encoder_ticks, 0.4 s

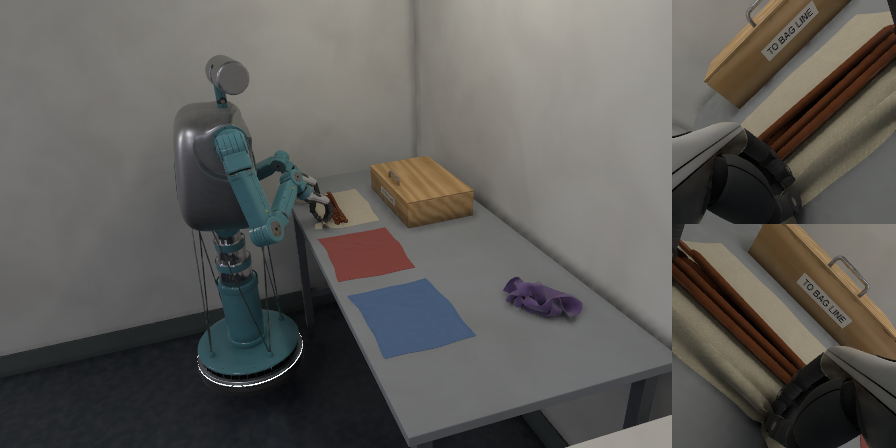R joints 16 23 -51 126 -8 -92 53, 367 -92 13, -1 0 -100, 100 1 -1, 0, tips 17 42 121, 21 56 123, 5 57 123. L joints 2 12 -35 128 -15 -87 35, 366 110 13, -1 0 -100, -100 -2 1, 0, tips 16 -43 121, 21 -56 124, 4 -57 124. Torso joints 311. Base. Camera -16 -2028 963, 20 87 -44, 96 -26 -8
2226,2307,1466,3485,1954,1007,2654,0,17,42,121,21,56,123,5,57,123,2066,2182,1652,3505,1874,1054,2451,0,16,-43,121,21,-56,124,4,-57,124,311,0,0,2048

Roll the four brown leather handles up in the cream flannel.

2225,2305,1463,3478,1954,1008,2654,6,15,37,123,21,57,124,5,59,124,2065,2182,1651,3498,1875,1055,2451,4,16,-38,123,21,-56,125,4,-58,125,310,0,0,2048
